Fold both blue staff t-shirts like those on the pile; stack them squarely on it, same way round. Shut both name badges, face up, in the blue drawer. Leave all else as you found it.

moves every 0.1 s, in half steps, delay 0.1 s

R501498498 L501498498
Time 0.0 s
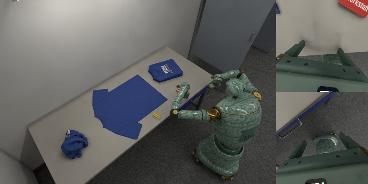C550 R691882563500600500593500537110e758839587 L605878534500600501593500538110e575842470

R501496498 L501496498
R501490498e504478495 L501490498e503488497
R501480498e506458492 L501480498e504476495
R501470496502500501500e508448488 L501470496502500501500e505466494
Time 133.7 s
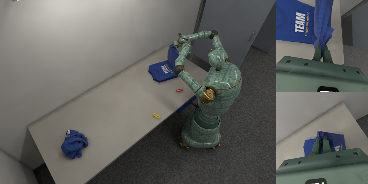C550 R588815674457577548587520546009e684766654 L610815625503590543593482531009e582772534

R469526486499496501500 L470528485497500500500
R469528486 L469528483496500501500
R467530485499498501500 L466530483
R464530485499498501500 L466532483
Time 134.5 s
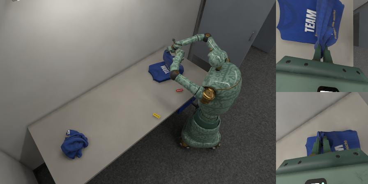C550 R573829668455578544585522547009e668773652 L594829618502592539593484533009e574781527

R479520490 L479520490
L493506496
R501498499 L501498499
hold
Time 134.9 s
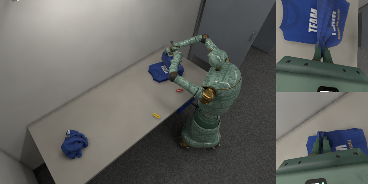C550 R570832667455578544585523547009e666774651 L592832617501592539593485533009e572782526

hold
R500498500
hold
hold
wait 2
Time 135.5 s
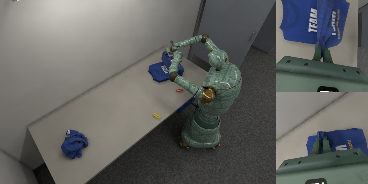C550 R570832667455578544585523547009e665774651 L592832617501592539593485533009e572782526

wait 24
R486514495499498501500 L487514493497500500500
R472528489 L472528486
R464534485497496500500 L464534482497498500500
R463534484 L466534483497498503500e490512487
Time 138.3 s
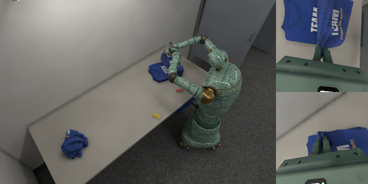C550 R565837665454579542584524548009e661778649 L586837615501593537593486534009e570786524

R466532486497498503500 L467532485497498503500
R466530486497498503500 L466532483496500501500
R464532485497496503500 L464534482496500501500
R463534484497496503500 L463534484497498503500
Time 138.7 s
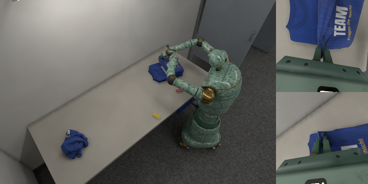C550 R557845662453579539584526549009e653783646 L579844612499594535593488534009e568789521

R462532482 L463532484497498503500
R460532484497496503500 L462532482496498501500
R457532484497496503500 L457534481
R460534484497496503500 L459534482497498503500
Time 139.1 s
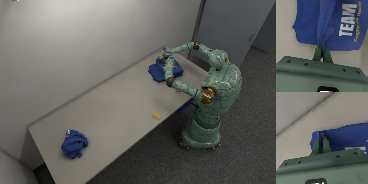C550 R548852659451580536582528549009e645790640 L570852609498594533593490536009e566794518

R463530484497496503500 L463530484
R466526486497498503500 L467526485496500501500
R470522488497498503500 L472524486497500500500
R474522489 L477522489
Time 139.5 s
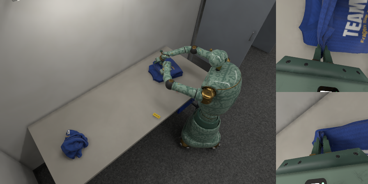C550 R541858655450580533581530550009e639797633 L562859606497595531593491536009e566798517

R477520492 L479518490
R480516492 L481516490
R483514495500500500500 L484516490
R486514495 L487514493
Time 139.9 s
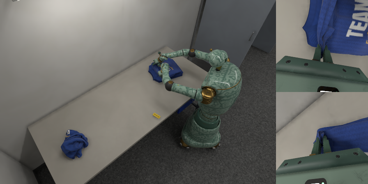C550 R537862654450580532581530550009e634802627 L558863604497595531593491536009e565801515

hold
hold
L499500499
hold
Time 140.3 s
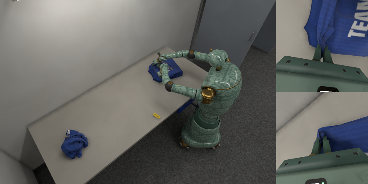C550 R536863654450580533581530550009e633803625 L557863604497595531593491536009e565802515

R497502500
hold
hold
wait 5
R516480507 L518478507
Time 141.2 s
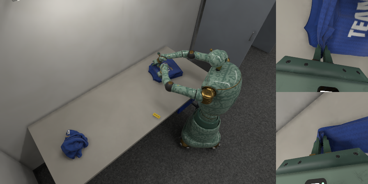C550 R536863653450580532581530550009e633803624 L557863603497595531593491536009e565802515

R536458515503500500500 L537454514501500501500
R548444519503502500500 L547444518503500500500
R551444519503502500500 L548444516
R548444519504502499500 L547446518501500499500e509460517
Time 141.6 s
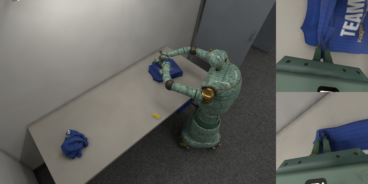C550 R543855656450580534582529550009e642792637 L565855606497595532593491536009e566795517

R550446521504502499500 L547446518501502499500
R551446519503502500500 L550446518501502499500
R551444519503502500500 L550446518503500497500
R551444522504502499500 L548446519503500497500
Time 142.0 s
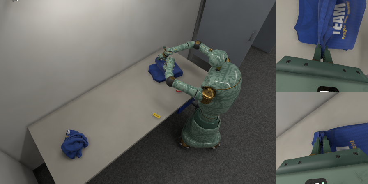C550 R553843660451579537582528549009e652783645 L575843611498594534593489535009e568787521

R551444522506504497500 L548444519504502499500
R554444522 L553444521506502497500
R555442520504502499500 L554444519506502497500
R557442522506502500500 L553444521506502497500
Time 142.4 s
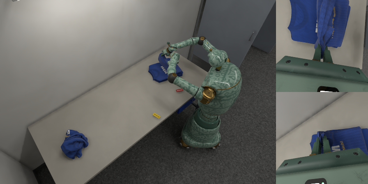C550 R564832665453578540584526549009e662775649 L586831615500593537593486534009e571781524

R555444523506504500500 L553444521504502496500
R554446522504504499500 L553448521504500496500
R554448522506504497500 L553448521506500497500
R554450522507504498500 L551452519506502497500
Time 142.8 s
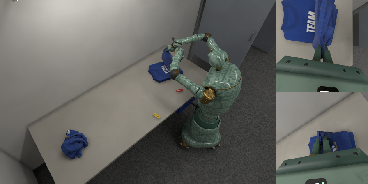C550 R575820669454577544585524548009e673768652 L597820620503592540593483533009e577775529

R554454522 L551456519506502497500
R555458523504502499500 L553458521506502497500
R557460525504502499500 L555460520506502497500
R560458525503502500500 L558460523506502497500
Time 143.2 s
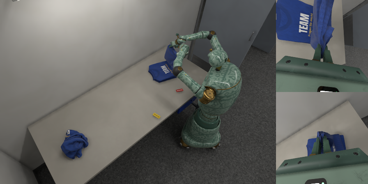C550 R586811674455576547586521547009e685765654 L608811624505590543593480530009e583770533

R563458525503502500500 L560460525506502497500
R563462525503502500500 L560462525506502497500
R560464525504502501500 L557464522506502497500
R551470522 L551468519506502497500
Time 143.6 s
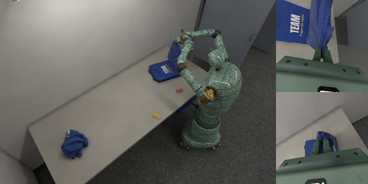C550 R599803679456575548586521546009e697765655 L621803630507588546593477528009e591766539

R544474518503502500500 L544474518506502497500
R534480514504502499500 L530480512507502496500
R523486508 L518488507
R510500501e506508503 L507498501
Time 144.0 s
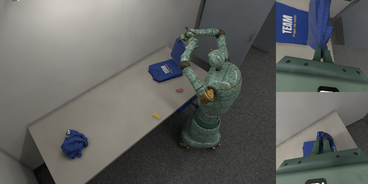C550 R607798683456574550587520546009e704765655 L629798633510586549593474526009e595765541

R503510500e499510504 L501508499
R497520500500500500500e493510504 L497520497497498500500
R494526497 L496528496
R493530496500500500500 L494532494496500501500
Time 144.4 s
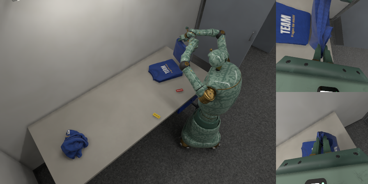C550 R608801683457575550587520546009e703767656 L629801633510587549593475527009e594767541

R493530496499500499500 L493530493e494504500
R490528493 L490526493497498500500e491502494
R486526492500498500500 L484524490497498500500e487508496
R479524490499498501500 L479526488497500503500
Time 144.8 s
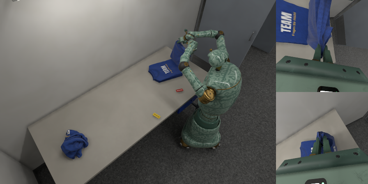C550 R605808682457575550587520545009e701769657 L627808632509588547593476528009e592768541

R474526489 L474526486497500503500
R470526488499498501500 L472526486496498501500
R469526486499498501500 L467524485
R467528485499498501500 L469526483497498503500
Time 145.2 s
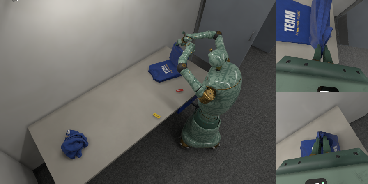C550 R599814680456576548586521546009e695770657 L621814630507589545593478529009e588771538

R467528485499498501500 L469528483
R469528486499498501500 L470530485496500501500
R470530485 L467530485496500501500
R467532485499498501500 L467532485496498501500
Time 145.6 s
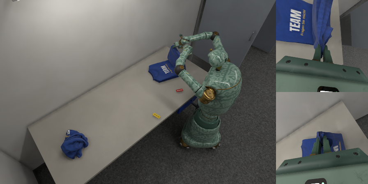C550 R592820677455577546586522547009e688771657 L614820627505590543593480530009e583774536

R467532485 L466534483496498501500
R466534483499498501500 L466536483494498503500
R464536485499498501500 L466534483496498504500
R464536485499498501500 L467534482497498503500
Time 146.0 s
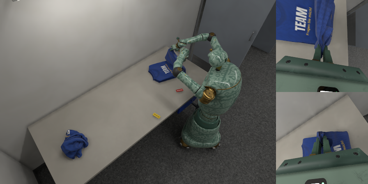C550 R585828673454577545585523547009e680774656 L606828624503592540593483532009e580778533

R466534483499498501500 L464536482497498503500
R464536482497498500500 L464536482494498503500
R464536485497496500500 L466536483494498503500
R464536485 L463536484496498504500
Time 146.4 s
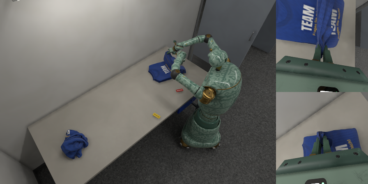C550 R577836670454578542585524548009e672778654 L599836620501593537593486534009e576782530

R466536483497498503500 L464538482496498504500
R464536482497498503500 L464536482496498504500
R463536484496498501500 L464536482494498503500
R463536484497496500500 L464536482494498503500
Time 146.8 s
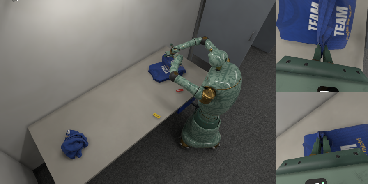C550 R569844667453578540584526549009e664784652 L590845617498594534593489535009e573787528

R464534485499496501500 L463534484496498504500
R464532485499498501500 L463534484494498506500
R463532484 L463532484494498506500
R462530485499498501500 L463530484494498506500
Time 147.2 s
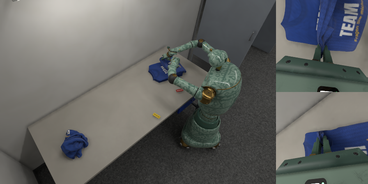C550 R561852663452579537583527549009e655789648 L582852614494595530593494537009e571791526

R462528485 L463528484492498506500
R463528484499498501500 L463528484492496506500
R464524485 L466526483493496507500
R479514490499500501500 L479514488
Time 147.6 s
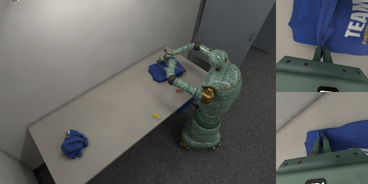C550 R552859660452580536582528550009e648795642 L574859610490596525592499539009e571794525

R493504496
L501498499
hold
hold
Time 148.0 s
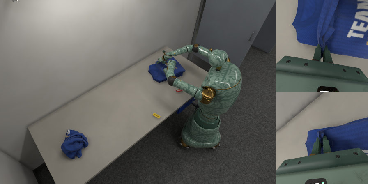C550 R551860659451580535582528549009e647795641 L572860609489596524592501539009e571794525

hold
hold
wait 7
R496502499501500499500 L493502496494500503500
R490506496501502496500 L484504493490498504500
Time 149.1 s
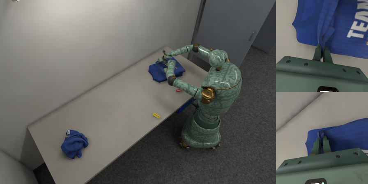C550 R550860659452580536582528549009e646796641 L571860609488597523592502539009e571794526

R487508496501504493500 L480506492490498504500
R489508497503504494500 L481508490489498506500
R490508496501504496500 L484508493489496506500
R490510496501504496500 L487510493489496506500
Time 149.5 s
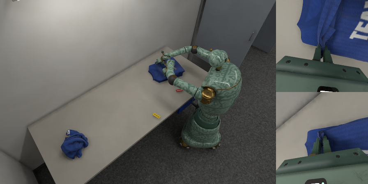C550 R548862659457582538585523547009e641797636 L568862608484598515591508541009e573794529

R490512496 L486512492
R490512496 L487514493
R489514494 L487516493
R489516494 L490518493
